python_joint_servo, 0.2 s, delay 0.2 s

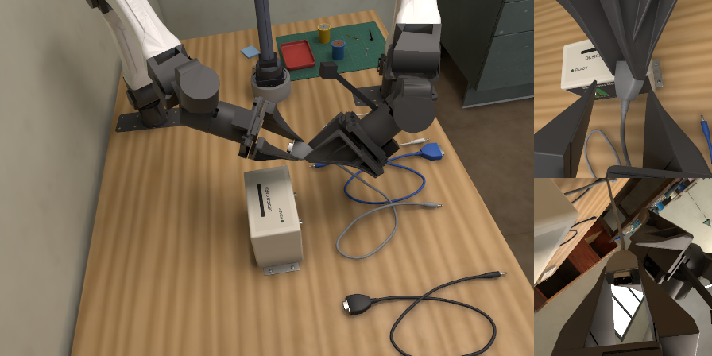R joints 32 6 116 -6 50 13, 374 37 163, 23 91 -33, -80 38 47, 30. L joints 13 3 116 31 45 97, 380 68 162, 18 -77 -61, -90 12 -42, 54. Camera 906 24 709, -65 -5 -76, 4 99 -10
right.servo_j([0.563, 0.103, 2.031, -0.112, 0.867, 0.222])
right.gripper.move(0.030)
left.servo_j([0.235, 0.061, 2.023, 0.533, 0.782, 1.696])
left.gripper.move(0.054)

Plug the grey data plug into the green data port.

right.servo_j([0.546, 0.112, 2.106, -0.266, 0.881, 0.510])
right.gripper.move(0.020)
left.servo_j([0.241, -0.024, 2.178, 0.265, 0.761, 1.730])
left.gripper.move(0.046)
